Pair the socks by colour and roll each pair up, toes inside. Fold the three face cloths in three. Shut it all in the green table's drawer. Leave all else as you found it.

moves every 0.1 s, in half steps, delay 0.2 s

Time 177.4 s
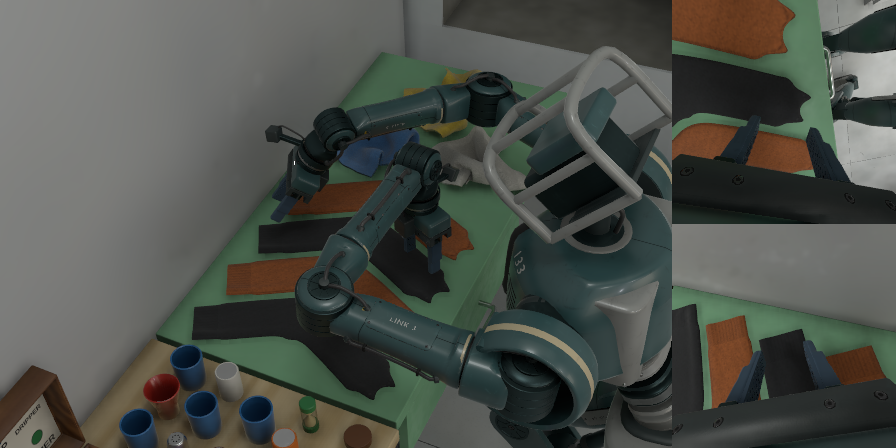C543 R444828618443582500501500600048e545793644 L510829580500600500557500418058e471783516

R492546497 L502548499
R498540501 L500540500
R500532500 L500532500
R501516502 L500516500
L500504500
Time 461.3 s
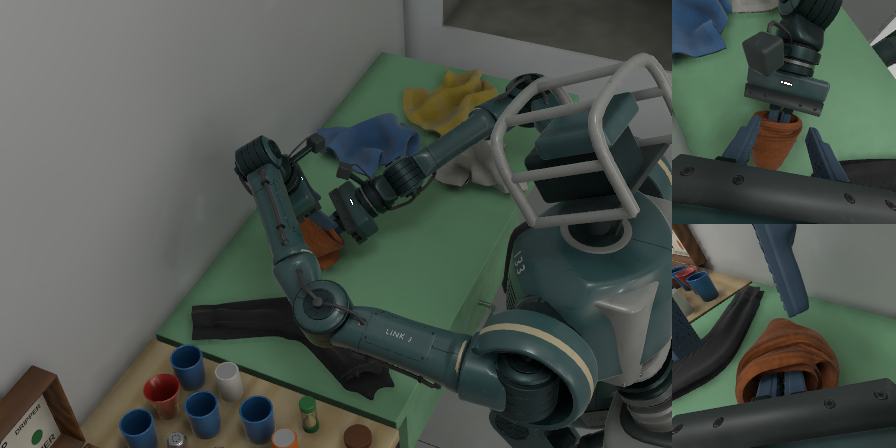C543 R458835601415546474469497595004e568804656 L467815600540586531537515408056e471790517

L507514510
L511520512502500499500
L511524512
L511526512
L514526512
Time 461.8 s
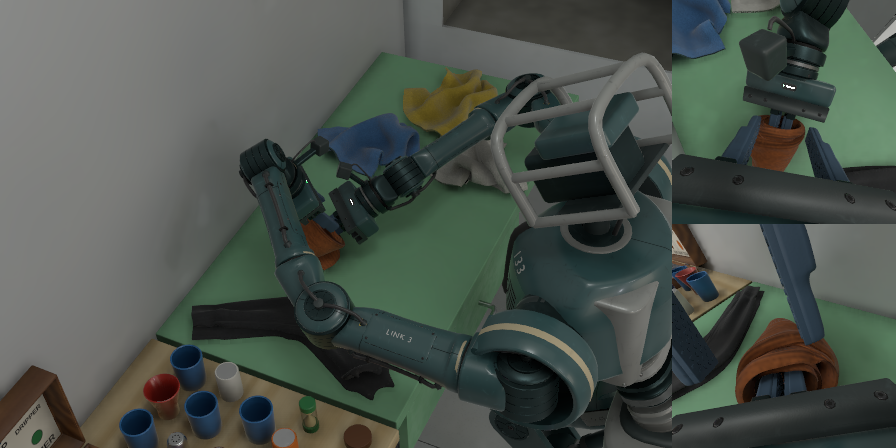C543 R458835601415546474469497595004e568804656 L469819603541586531537516408056e471792518

L513526511
L511526509500502500500
L511528509
L511526509
L510524507
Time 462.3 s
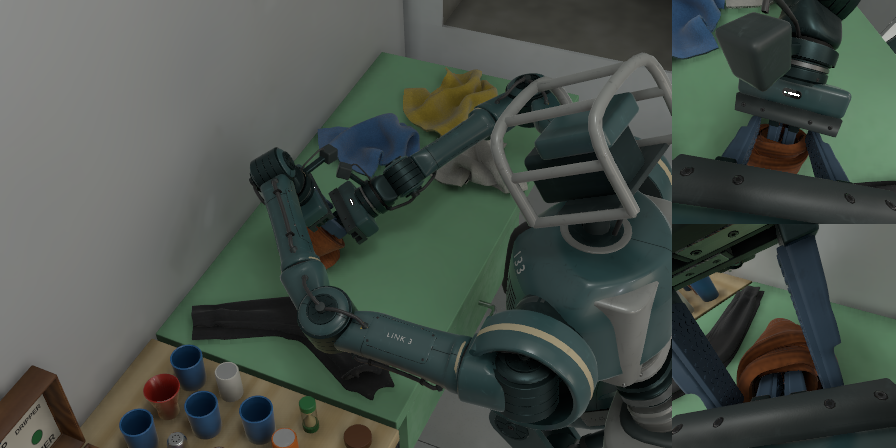C543 R458835601415546474469497595004e568804656 L472826606541586531536516408056e472796519

L509518506
L505512504
hold
hold
hold
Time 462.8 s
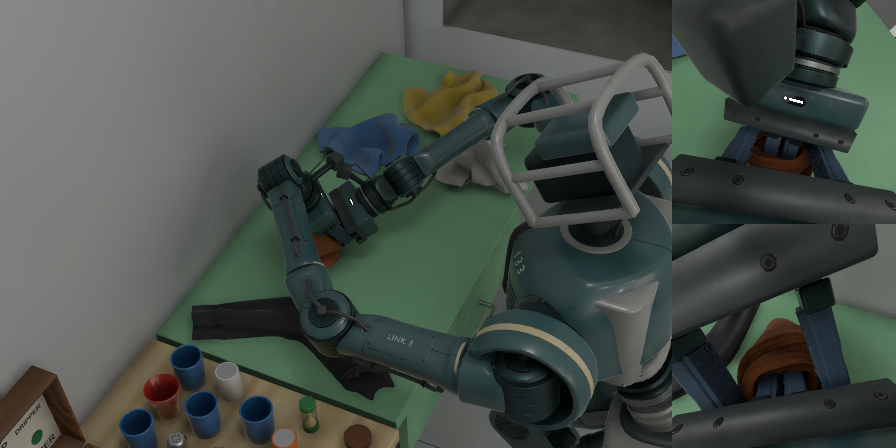C543 R458835601415546474469497595004e568804656 L474831607541586531536516408056e473800520

R500500500500500500510 L500500500500500500495
R500500500500500500509
hold
hold
hold
hold
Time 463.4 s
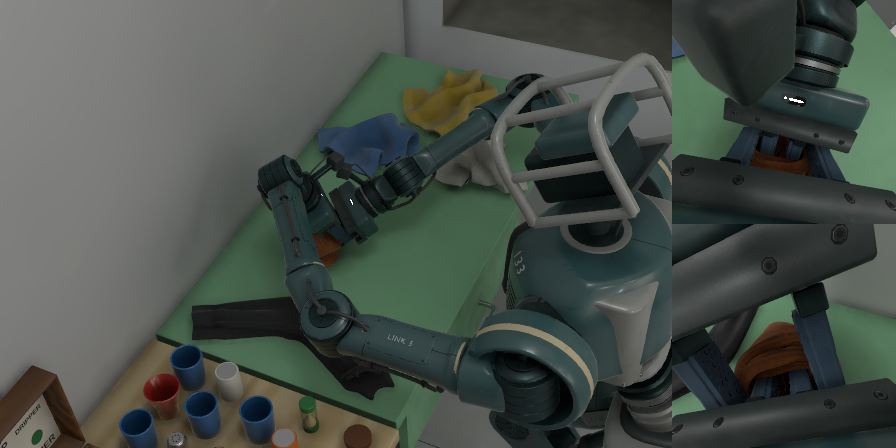C543 R458835601415546474469497595012e568804656 L474831607541586531536516408051e473800520

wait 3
R503498500
R506498501
R510494503
R515492504
R518490504
R517490507
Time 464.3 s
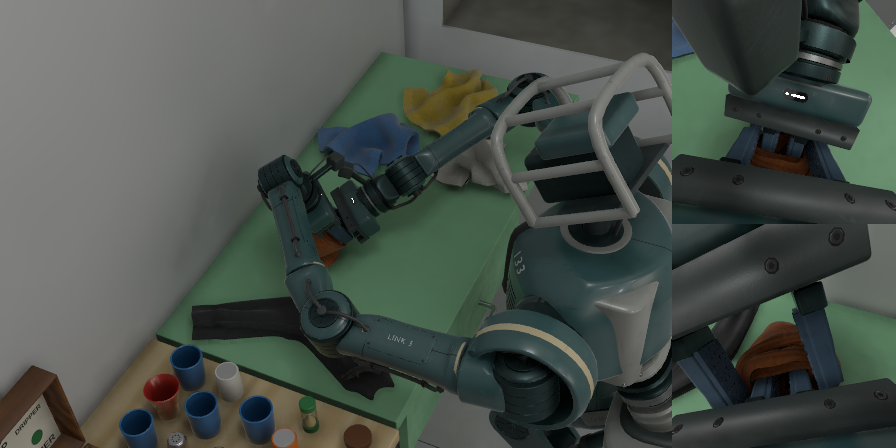C543 R459835601415546474469497595012e569803656 L474831607541586531536516408051e473800520

R517490507
R519490506
R518490504
R518490504
R518490504
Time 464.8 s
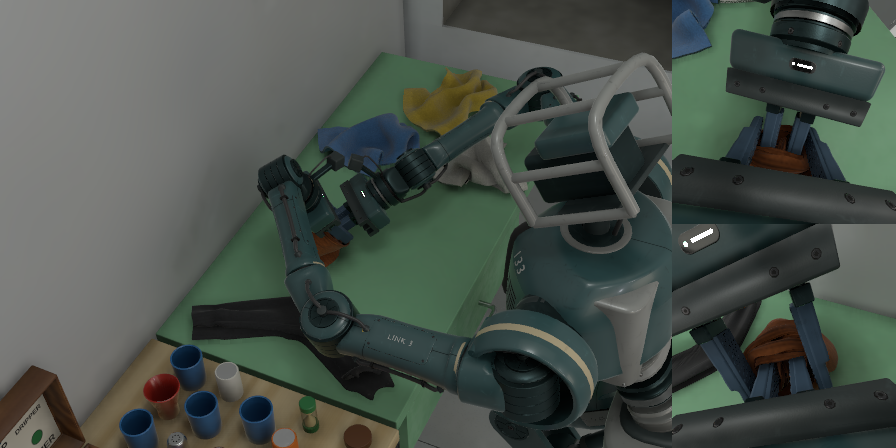C543 R464832602415546474469497595013e574802658 L474831607541586531536516408051e473800520

R516490506
R511494505
R507498503
hold
hold
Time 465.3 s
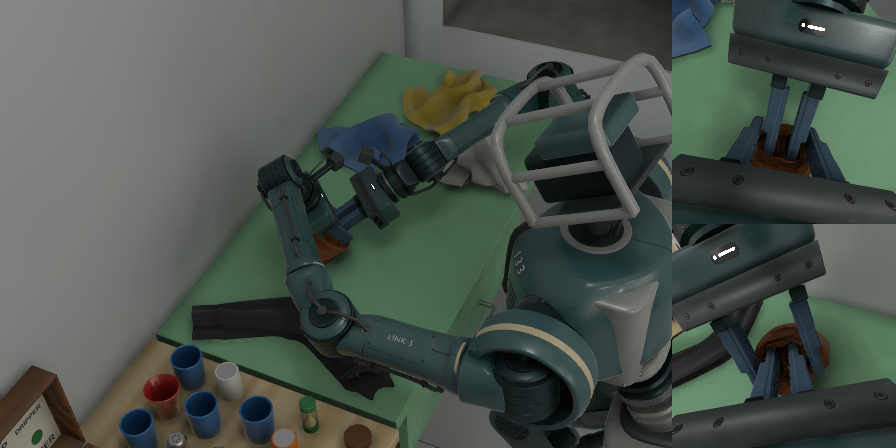C543 R469830604415546474469497595013e578800659 L474831607541586531536516408051e473800520

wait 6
R500502500 L500502500
R500506500 L500506500
R500510500 L500510500
R500512500 L500510500
R500512500 L500512500e498498494
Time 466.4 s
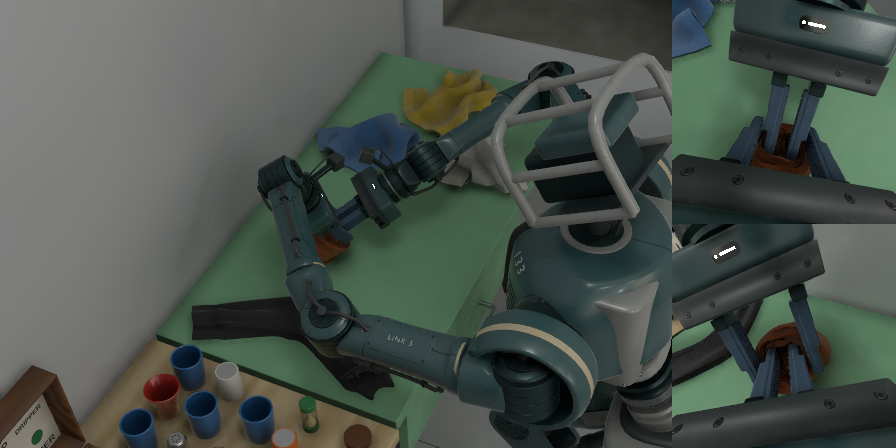C543 R469830604415546474469497595013e578800659 L474832607541586531536516408051e473800520

R500510500 L500512500e498498494
R500508500 L499508498e499502498
R500506500 L499506498
R500504500 L500504500
R503502500 L500504500
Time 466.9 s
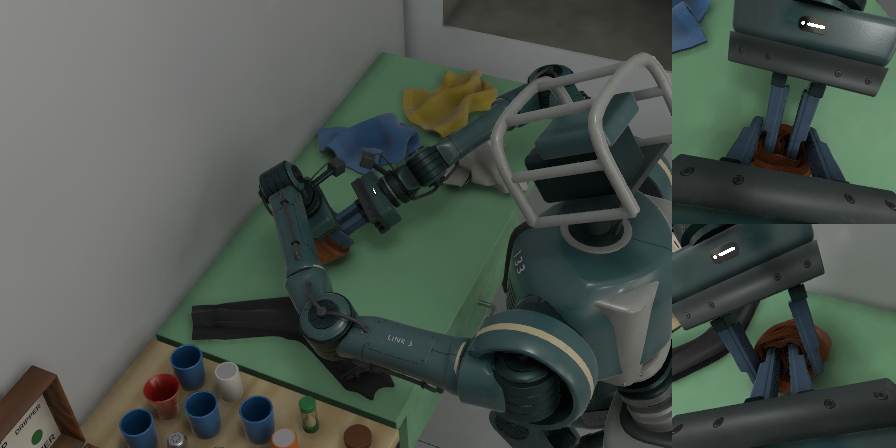C543 R469833604415546474469497595013e578802659 L474835607541586531536516408051e473801519

R506500501
R508498501
R510496503 L500500500
R511496505
R513496505
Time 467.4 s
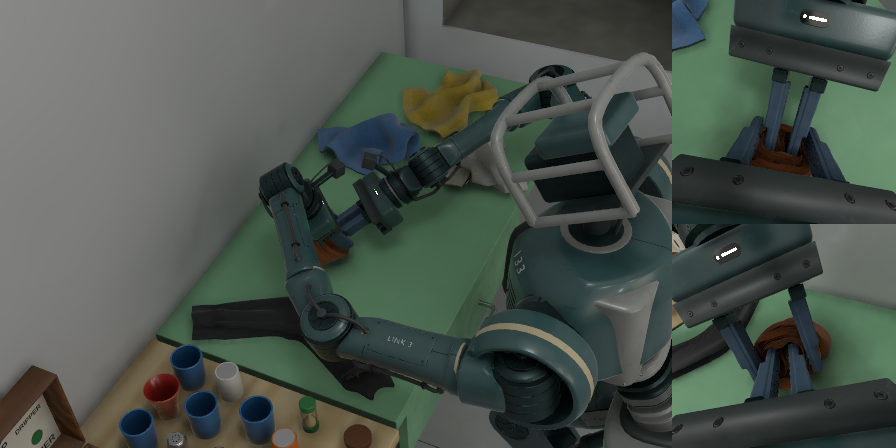C543 R470834604415546474469497595013e580802659 L474836607541586531536516408051e473801519

R515494504
R512492504 L500502500
R512492504
R512494504
R508494504
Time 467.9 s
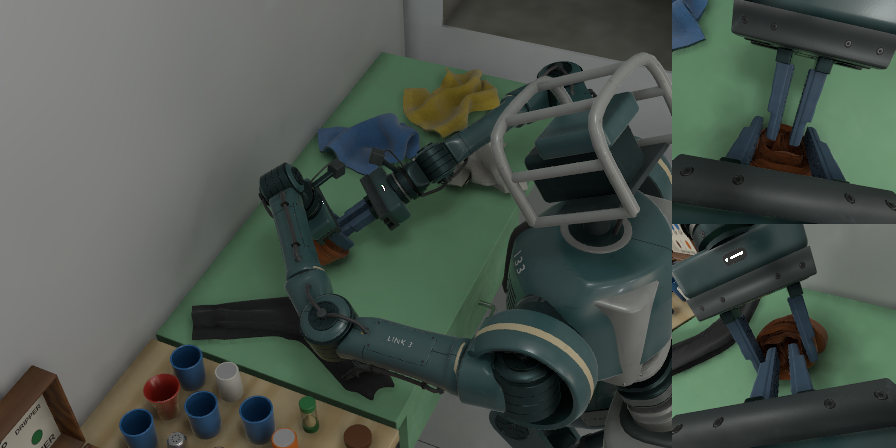C543 R473832605415546474469497595013e583801660 L474836607541586531536516408051e473801519

R504496502
hold
hold
hold
R503498500 L501498502
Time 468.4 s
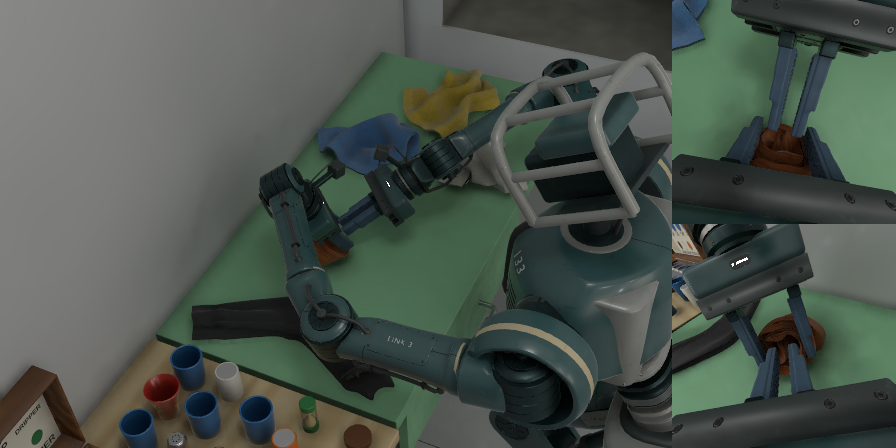C543 R475831606415546474469497595013e585800660 L474836607541586531536516408051e473801519

R507494503 L504496502
R513488505 L508492504
R522484507 L509490506
R526482509 L511484505
R526478509 L510480503
R526476509 L510476500
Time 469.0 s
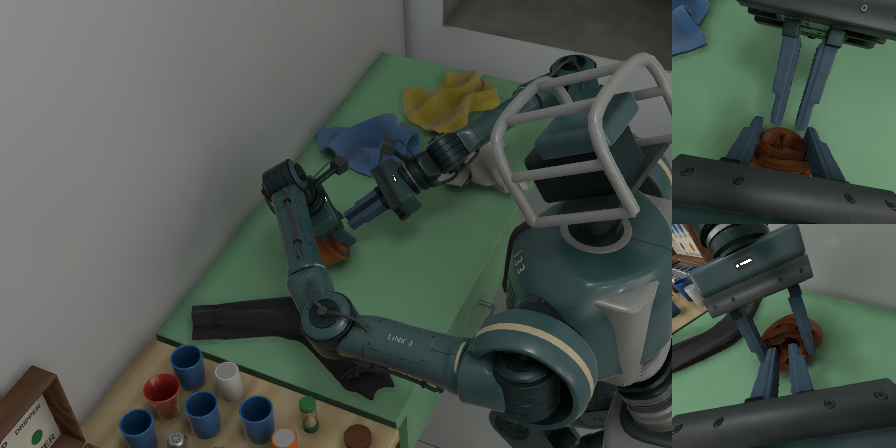C543 R479828607415546474469497595013e589798661 L476834608541586531536516408051e473801520

R522476507 L509474499
R519476506 L507470495
R519476506 L504468492
R519476506 L502462489
R518476504 L501458484
